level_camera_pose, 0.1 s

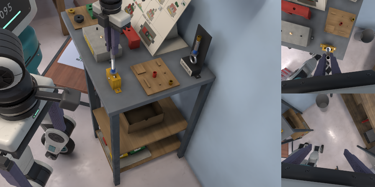R -165 497 242, 0 100 0, -26 0 -97, 128. L -65 647 730, 0 100 0, 74 0 -67, 16. Base. Camera 831, 4 77 63, 100 -6 0
R459624311500600500474500403128 L484662433500600500574500433016 B500500500

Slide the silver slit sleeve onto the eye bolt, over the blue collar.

L484663433500600500574500433012
